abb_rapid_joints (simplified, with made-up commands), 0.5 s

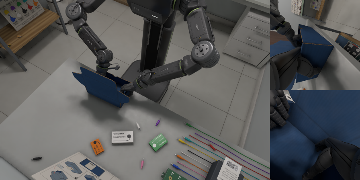R joints 66 28 -96 96 29 -66 81, 537 -49 819, -1 0 -100, 100 7 -1, 80, tips 13 -10 103, 18 89 104, 4 75 106, -11 90 102, -23 87 86. L joints 89 39 -131 103 -5 -17 49, 525 105 822, 56 5 -83, -12 99 -1, 6, tips 14 -29 104, 18 -47 104, 4 -48 104, -11 -48 103, -23 -48 92. Torso joints 735. Base. Camera 921 375 1740, -44 -23 -86, -51 86 3
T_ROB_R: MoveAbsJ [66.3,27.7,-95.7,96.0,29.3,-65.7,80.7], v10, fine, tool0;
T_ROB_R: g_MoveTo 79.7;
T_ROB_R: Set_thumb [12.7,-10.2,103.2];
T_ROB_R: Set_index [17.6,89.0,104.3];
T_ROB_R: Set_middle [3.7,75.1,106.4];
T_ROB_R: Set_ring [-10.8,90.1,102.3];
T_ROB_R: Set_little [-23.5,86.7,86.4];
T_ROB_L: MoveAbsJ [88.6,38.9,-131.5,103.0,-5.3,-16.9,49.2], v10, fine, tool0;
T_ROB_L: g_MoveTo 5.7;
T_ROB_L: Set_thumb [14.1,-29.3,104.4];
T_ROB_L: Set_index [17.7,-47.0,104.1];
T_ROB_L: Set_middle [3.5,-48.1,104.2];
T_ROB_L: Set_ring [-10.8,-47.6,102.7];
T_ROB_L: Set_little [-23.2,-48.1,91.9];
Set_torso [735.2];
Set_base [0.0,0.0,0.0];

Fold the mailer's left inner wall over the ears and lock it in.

T_ROB_R: MoveAbsJ [65.3,26.9,-95.1,96.0,28.2,-69.4,84.4], v10, fine, tool0;
T_ROB_R: g_MoveTo 80.6;
T_ROB_R: Set_thumb [12.7,-9.8,103.1];
T_ROB_R: Set_index [17.6,89.1,104.5];
T_ROB_R: Set_middle [2.9,92.3,104.4];
T_ROB_R: Set_ring [-10.9,90.5,102.4];
T_ROB_R: Set_little [-23.8,87.6,85.5];
T_ROB_L: MoveAbsJ [86.6,39.3,-129.3,98.8,-8.7,-10.0,47.8], v40, fine, tool0;
T_ROB_L: g_MoveTo 4.5;
T_ROB_L: Set_thumb [14.3,-28.0,104.3];
T_ROB_L: Set_index [17.9,-48.0,103.7];
T_ROB_L: Set_middle [3.6,-48.9,104.3];
T_ROB_L: Set_ring [-10.2,-48.6,102.7];
T_ROB_L: Set_little [-22.7,-48.5,92.2];
Set_base [0.1,0.0,0.0];
